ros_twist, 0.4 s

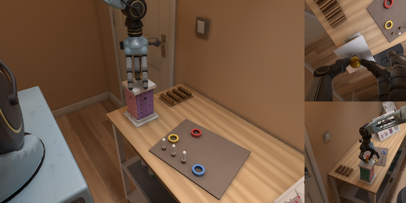R 568 396 1057, 0 1 -100, -54 -84 -1, 27, tips 0 -26 176, 30 98 175, 0 24 178, -30 99 174. Base. Camera 158 -308 1474, 46 68 -57, 81 -58 -3

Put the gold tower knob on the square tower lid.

twist: {linear: {x: 0.000, y: 0.000, z: 0.001}, angular: {x: 0.00, y: 0.00, z: -0.88}}
gripper: {position: 0.029}
thumb: {thumb_x: 0.000, thumb_y: -0.018, thumb_z: 0.004}
index: {index_x: 0.000, index_y: -0.005, index_z: 0.004}
middle: {middle_x: 0.000, middle_y: 0.025, middle_z: 0.005}
ring: {ring_x: 0.000, ring_y: -0.003, ring_z: 0.002}
cmd_vel: {linear: {x: 0.000, y: 0.000}, angular: {z: 0.000}}
